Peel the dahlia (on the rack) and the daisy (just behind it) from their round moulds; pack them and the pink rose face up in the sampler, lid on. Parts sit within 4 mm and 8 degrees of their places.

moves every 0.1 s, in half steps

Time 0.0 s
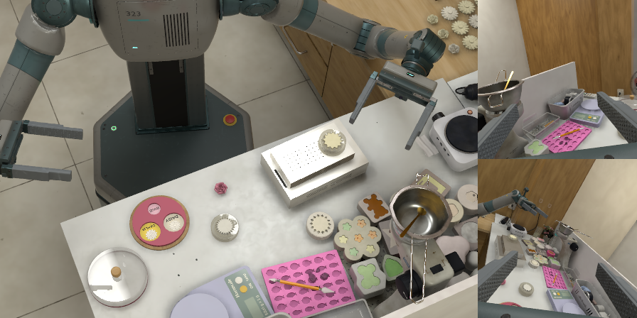C560 R419861457599510494498465406128e345930499 L585873479452507413412499548128e595929592

R499498502 L499498502
R499494502 L499494502
R499484502e500486500 L499482502e501484498
R497468501e502470501 L499466502e500468500
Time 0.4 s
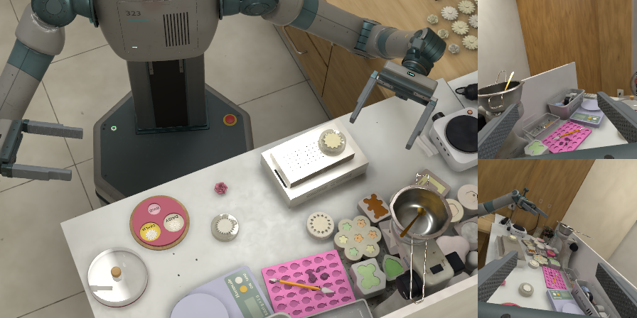C560 R419860457599510494498465406128e345930499 L585871479452507413412499548128e595928592

R497452503e500454500 L497450503e501452498
R498438504e500444496 L497438503e505444498
R498436504e499442493 L497436503e505442498
R499440502e500444496 L499440502e505444498
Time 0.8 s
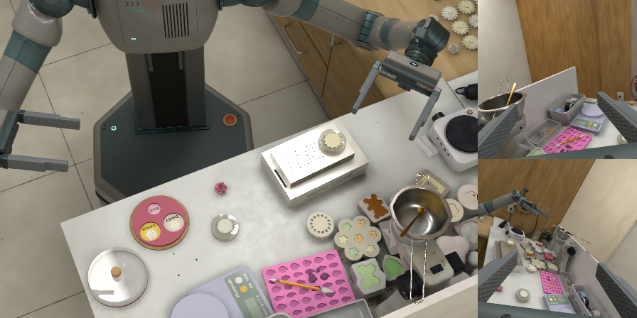C560 R419850457599510494498465406128e345920498 L585861479452507413412499548128e596919592

R497448501e500448500 L499446502e501448498
R497448501e500448500 L499446502e501448498
R499448502e502450501 L499446502e500448500
R498444504e501448498 L499444502e501446498
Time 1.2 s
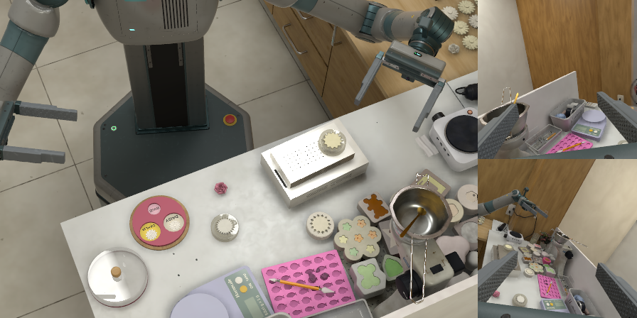C560 R419841457599510494498465406128e345911498 L585852479452507413412499548128e596910592

R498446504e501448498 L499446502e501448498
R497448503e500450500 L497448503e500450500
R497454501e503454503 L497454503e497454501
R497466501e505464509 L497464503e493460501
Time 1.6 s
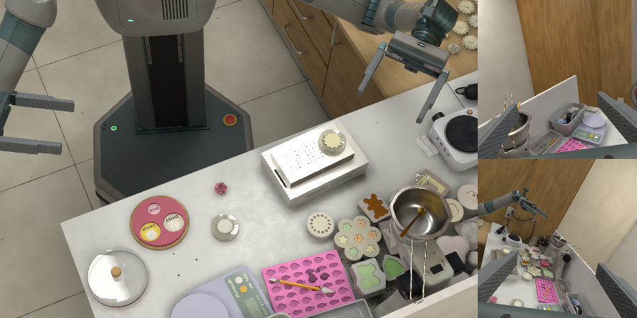C560 R419832457599510494498465406128e345902498 L585844479452507413412499548128e596901592

R499480502e503478508
L499492502
hold
hold
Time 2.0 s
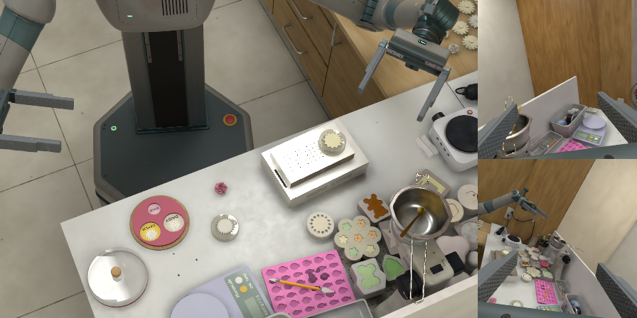C560 R419831457599510494498465406128e345900499 L585843479452507413412499548128e595899592

hold
hold
B499501501
B495508509
B487521522
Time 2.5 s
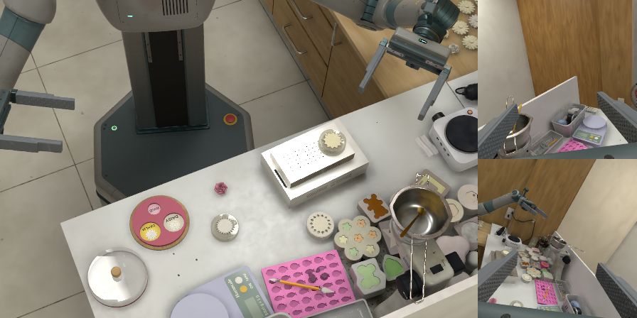C560 R420831457599509495499466406128e347900499 L586842481453507412412500547128e596899595

B479533534
B473541542
B470545547
B471544546
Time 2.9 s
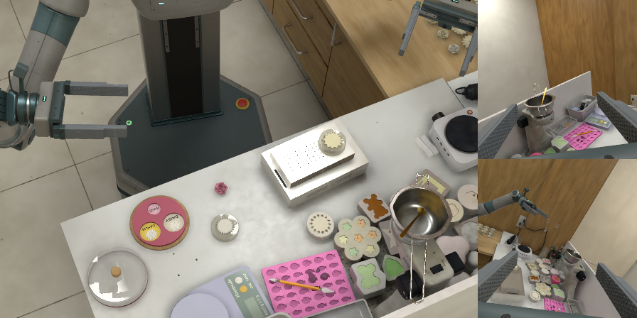C560 R453831468599510508511465407128e374900499 L615843512464507407407499536128e609899625

B475538541
B482528531
B490515517
hold
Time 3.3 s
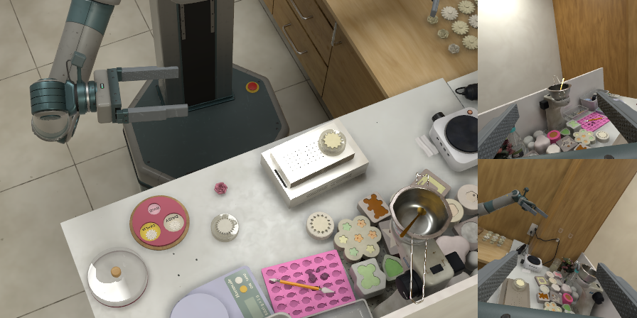C560 R476831478598510517519465408128e394900502 L633843537472507404404499528128e617899649

hold
hold
hold
hold
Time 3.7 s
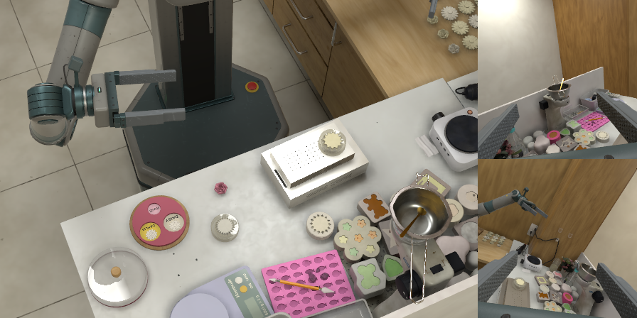C560 R475831477598509517519466408128e394900502 L632842536473507404404499527128e616899649

hold
hold
hold
hold
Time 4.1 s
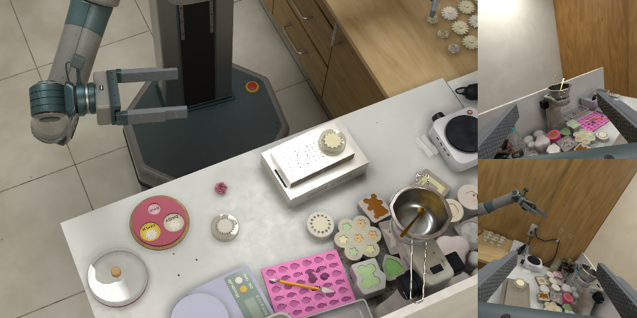C560 R475831478598510517519465408128e394900502 L632843537473507404404499527128e616899649

hold
hold
R509516504494498498460 L480516493504504498464
R522536503486496495460 L457536482509510494500
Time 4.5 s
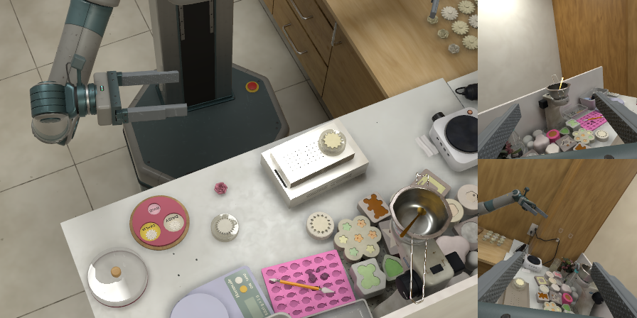C560 R476832478598510517519464409111e394900502 L632843536472508404404499528121e616899649

R540560506480492491460 L429564469514516490500
R550576506472490488469 L412580462519520487500
R557586509468490487500 L399592459522524486500
R559590510468490487500 L397594459525526486500
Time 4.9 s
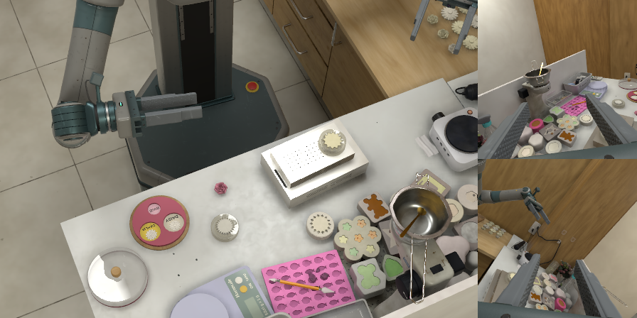C560 R485846479598505521521448417056e403910509 L616858529461521410408503540092e616899649

R559592510468490487500 L395596458525526486500
R560594508468490487500e567552554 L395596458525524486500
R560592508468490487500e565546550 L395596458525524486500
R560592508466490489500e562538548 L397596459523526484500
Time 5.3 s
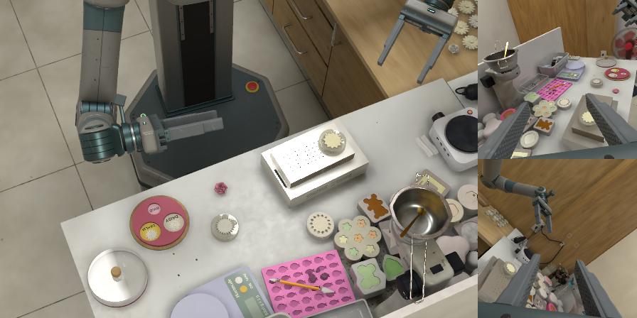C560 R495860480596502526521433429056e415920519 L600873522452535420415503552092e620896646

R557592509466490489500 L398596460523526484500
R557592509466490489500 L399594459522524486500
R557594509468490487500 L403594461522522486500
R559594510466490486500 L412594462521520488500
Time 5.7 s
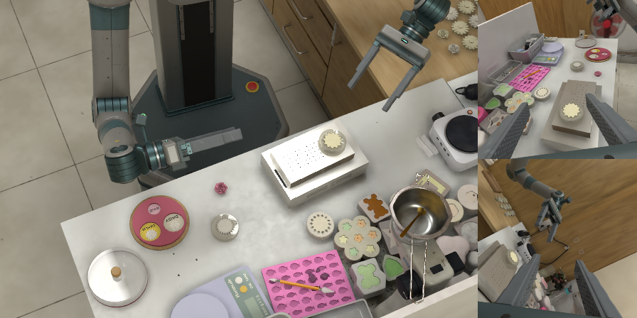C560 R507878481594500533519417447056e423925526 L581892514444551435425502566092e625894636

R559594510465490488500 L426596466517516490500
R557590509466490489500e544512521 L443594470510512492500e475544448
R550578508471492489500 L462582478505506496500
R539562508479494492500 L474564484
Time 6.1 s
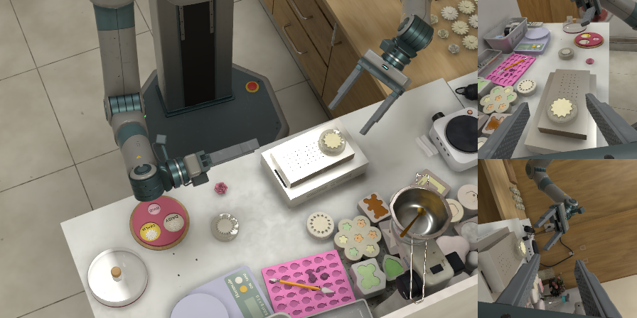C560 R517894482592499538514408464056e431927531 L572908508442557442429500571092e623899626

R523536506486496495500 L486538492
R508516503
L497504500
hold
hold
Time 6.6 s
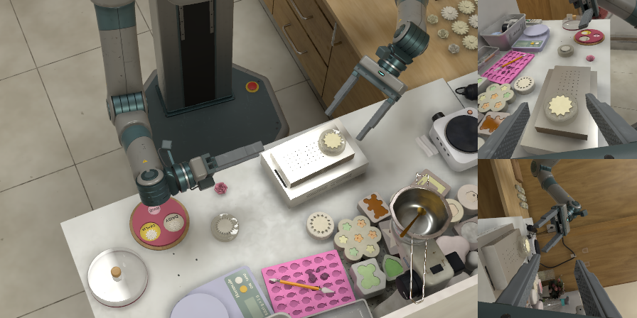C560 R519897483592500540513406468056e433927532 L571912508442557442429500571092e620902626

hold
hold
hold
R496496502 L496496502
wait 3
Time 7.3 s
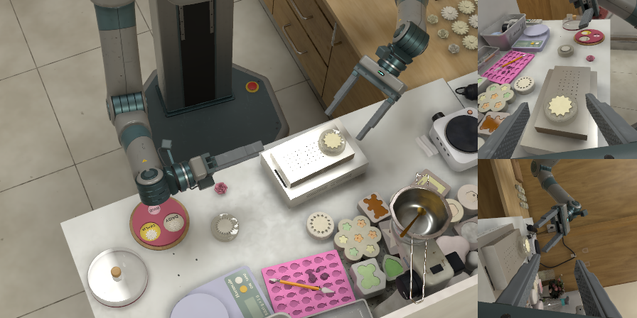C560 R519897483592500540513406468056e432927532 L571911508442557442429500570092e620902626

L489508495
L480520486
L471534479
L466542476
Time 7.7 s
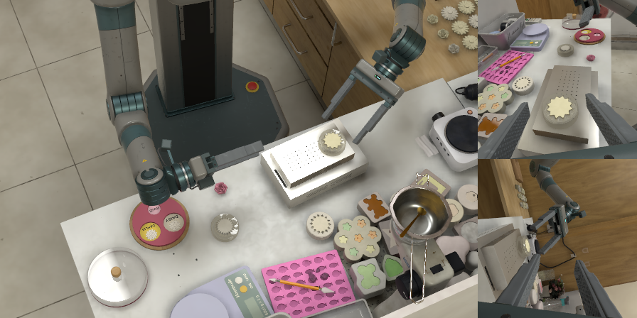C560 R519897483592500540513406468056e432927532 L569915506442557442429500571092e618904624

L471544479
L477540484
L486532492
L491522496
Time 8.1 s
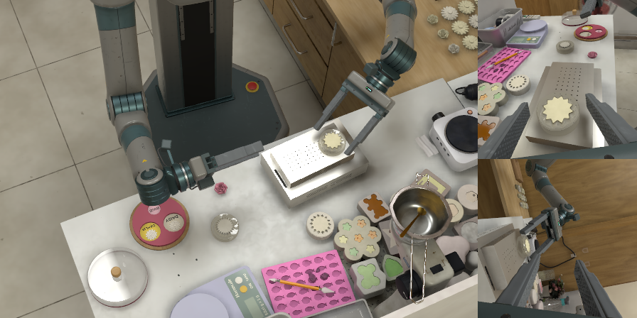C560 R518897483592500540513406468056e432927532 L565922502442557442429500571092e614909622

L496512499
hold
hold
hold
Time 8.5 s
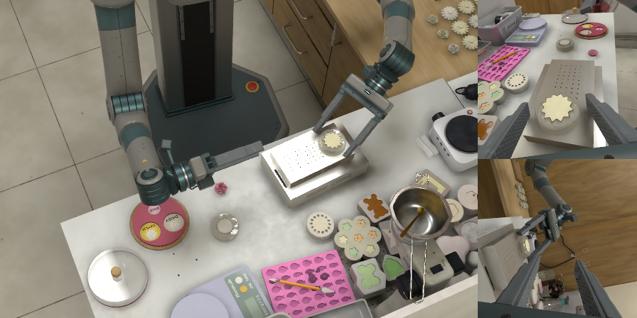C560 R518897483592500540513406468056e432927532 L564924502442557442429500570092e613909622

L497498500500500500471
hold
hold
hold
R499498502 L499496502
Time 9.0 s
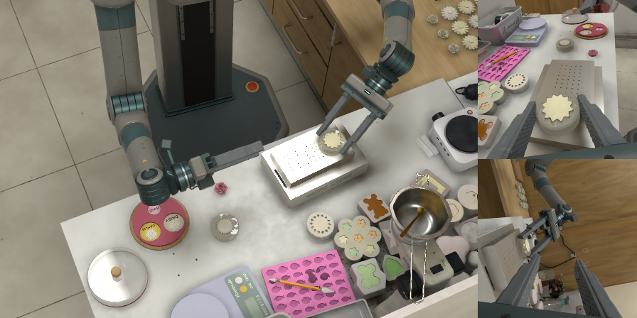C560 R518897483592500540513406468056e432927532 L564924502442557442429500570067e613909622

R507498505 L499480502
R518498510 L499460502
R532496517 L497434500500502500500
R541496522 L493416500503504502500
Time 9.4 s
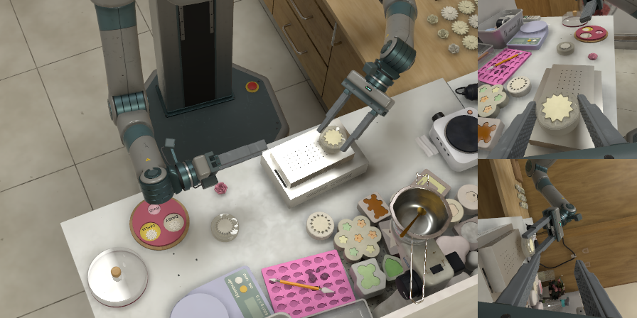C560 R521897484592500540513406468056e434928532 L564918502442557442429500571067e615908620

R547496523 L480408493510514507500
R549496524e537502514 L465410488518524513500e526470394
R552496524e538502515 L452424481525532517500
R550496523e537502514 L444436478528538520500
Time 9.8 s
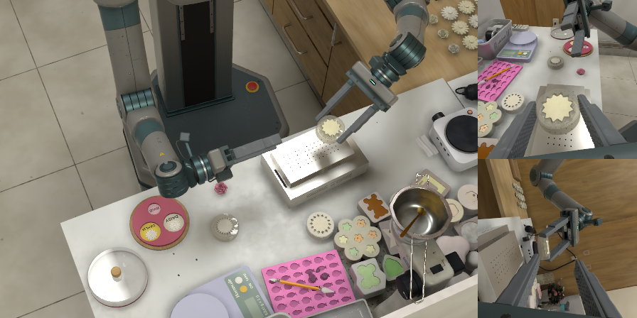C560 R530896488592500540513406468056e440928535 L560904500432558454438489578066e620902605

R541496522e529502511 L439448479531540519500
R532496517 L434456478529538518500
R519496511 L434468478522530513500
R507498507 L437478478513518509500
